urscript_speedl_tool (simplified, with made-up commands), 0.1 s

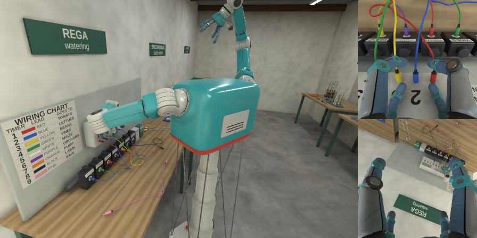R 171 -99 1196, -57 77 29, -60 -15 -78, 126, tips 0 -73 123, 72 0 123, 0 72 123, -72 0 123. L -434 547 1042, -20 98 6, 50 15 -86, 55, tips 0 31 123, 31 0 123, 0 -38 123, -39 0 123. Base. Camera 777, 2 36 93, 100 -5 0

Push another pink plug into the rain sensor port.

right: speedl(in_tool([0.000, 0.000, 0.000, 0.00, 0.00, 0.00]), a=5)
right: rq_move(0)
right: set_thumb([0.000, 0.000, 0.000])
right: set_index([0.000, 0.000, 0.000])
right: set_middle([0.000, 0.000, 0.000])
right: set_ring([0.000, 0.000, 0.000])
left: speedl(in_tool([0.011, 0.223, -0.093, -0.01, 0.02, -0.13]), a=5)
left: rq_move(154)
left: set_thumb([0.000, 0.000, 0.000])
left: set_index([0.000, 0.000, 0.000])
left: set_middle([0.000, 0.019, -0.002])
left: set_ring([0.026, 0.000, -0.001])
set_base([0.000, 0.000, 0.00])
